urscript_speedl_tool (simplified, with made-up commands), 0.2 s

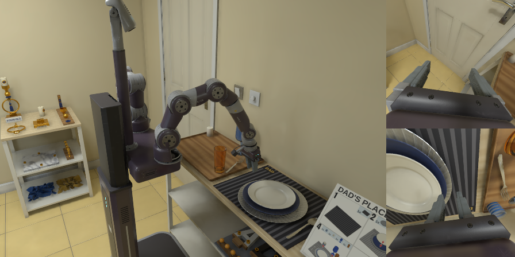R 304 762 1240, 19 97 12, -50 -1 87, 30. L -353 729 1818, 38 51 77, 90 -3 -43, 94. Base. Camera 1674, 0 40 92, 100 0 0

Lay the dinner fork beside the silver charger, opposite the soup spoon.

right: speedl(in_tool([0.000, 0.002, 0.000, 0.00, 0.00, 0.00]), a=5)
right: rq_move(173)
left: speedl(in_tool([0.000, -0.002, 0.002, 0.00, 0.00, 0.00]), a=5)
left: rq_move(0)
set_base([0.033, 0.223, -0.01])
